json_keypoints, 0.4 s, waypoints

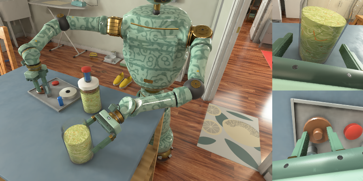R 458 -539 32, 0 0 -100, -100 -9 0, 42. L 699 -87 69, 85 -48 -22, -50 -87 0, 110. Base. Camera 1023 205 594, -77 -25 -59, -33 94 3
{"right": {"points": [458.0, -538.3, 152.3, 488.8, -536.0, 32.3, 427.1, -541.4, 32.4]}, "left": {"points": [597.3, -29.3, 94.6, 666.9, -143.7, 68.6, 731.2, -30.8, 68.7]}, "base": [0.0, 0.0, 0.000]}

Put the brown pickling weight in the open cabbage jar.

{"right": {"points": [457.3, -539.0, 152.6, 488.2, -536.6, 32.6, 426.5, -542.0, 32.6]}, "left": {"points": [624.8, -45.3, 93.8, 694.5, -159.7, 67.8, 758.8, -46.7, 67.8]}, "base": [0.0, -0.1, 0.000]}
